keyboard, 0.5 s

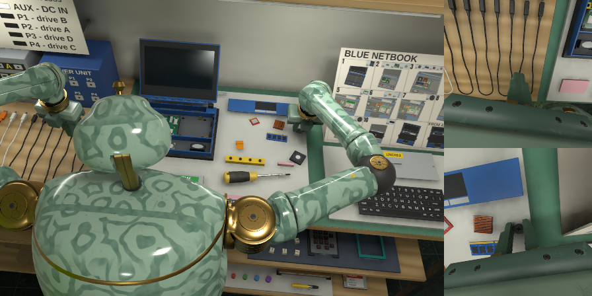R 284 976 817, 0 96 27, 100 0 -2, 19. L -400 874 700, 1 100 6, 97 0 -25, 0. Base. Camera 1842, 3 80 60, 100 -3 0

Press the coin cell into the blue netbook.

R> a33 r44 s6 x3
